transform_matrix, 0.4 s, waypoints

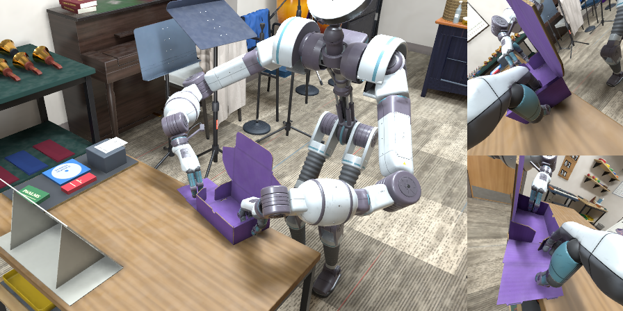R 655 -221 835, -6 19 -98, 62 78 11, 59, tips 21 18 153, 30 97 154, 6 98 155. L 710 82 829, -3 -8 -100, 34 94 -8, 3, tips 22 -49 151, 30 -73 153, 6 -72 152. Base. Camera 1692 750 1841, -68 -52 -52, -62 78 2
right matrix: -0.784 0.618 -0.057 0.655 0.600 0.778 0.185 -0.221 0.159 0.111 -0.981 0.835; gripper: 0.059; thumb: 0.021 0.018 0.153; index: 0.030 0.097 0.154; middle: 0.006 0.098 0.155
left matrix: -0.941 0.337 -0.028 0.710 0.338 0.938 -0.077 0.082 0.000 -0.081 -0.997 0.829; gripper: 0.003; thumb: 0.022 -0.049 0.151; index: 0.030 -0.073 0.153; middle: 0.006 -0.072 0.152
base: 0.000 0.000 0.000

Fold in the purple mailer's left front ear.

right matrix: -0.922 0.381 0.067 0.654 0.386 0.916 0.111 -0.185 -0.019 0.128 -0.992 0.832; thumb: 0.021 0.019 0.153; index: 0.029 0.098 0.154
left matrix: -0.942 0.334 -0.032 0.710 0.336 0.939 -0.070 0.083 0.007 -0.077 -0.997 0.816; gripper: 0.000; thumb: 0.023 -0.068 0.143; index: 0.029 -0.059 0.148; middle: 0.007 -0.066 0.150
